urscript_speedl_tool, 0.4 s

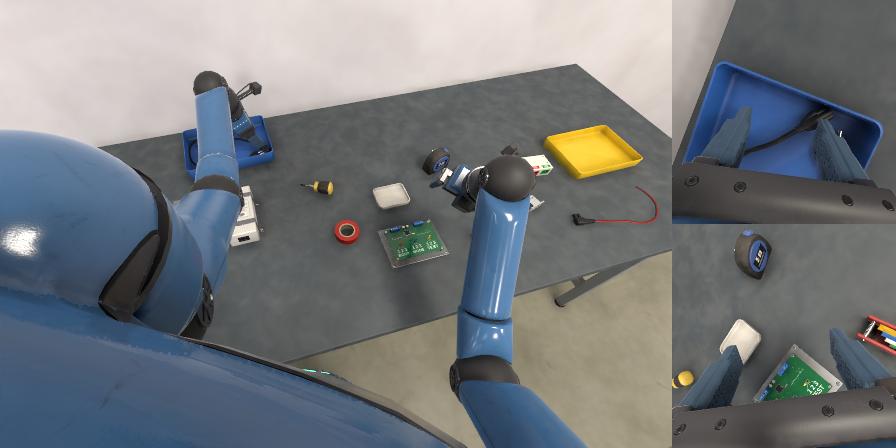R 268 551 447, 3 83 55, 86 26 -44, 94. L -250 645 752, 20 92 35, 50 21 -84, 68. Base. Camera 690, 0 83 55, 100 0 0

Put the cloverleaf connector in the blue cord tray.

speedl(in_tool([0.000, 0.000, 0.000, 0.00, 0.00, 0.00]), a=5) # right
rq_move(0) # right
speedl(in_tool([0.030, 0.017, -0.119, 0.07, 0.14, -0.17]), a=5) # left
rq_move(72) # left
set_base([0.000, 0.000, 0.000])
